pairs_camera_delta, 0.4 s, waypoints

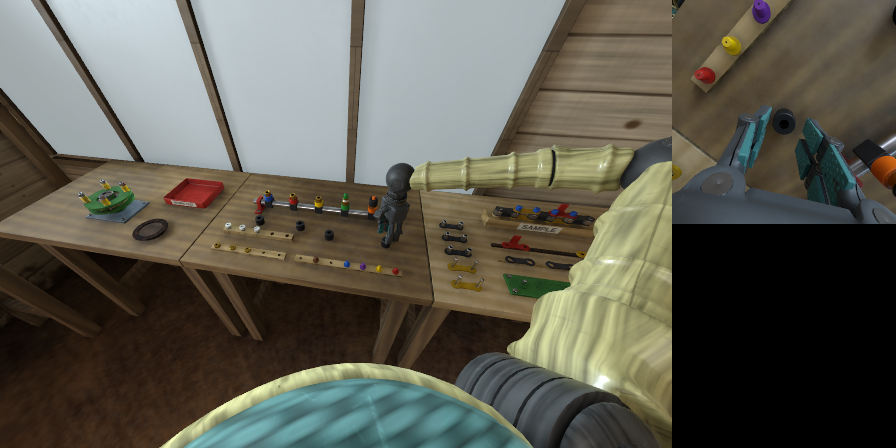R 188 33 843, -1 72 69, -35 -65 68, 44. Head -22 43. Camera 666, 0 -73 -69

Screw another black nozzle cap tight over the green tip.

position x=-1 y=+24 z=+24 rotation rx=-0.2 ry=+0.0 rz=+0.0
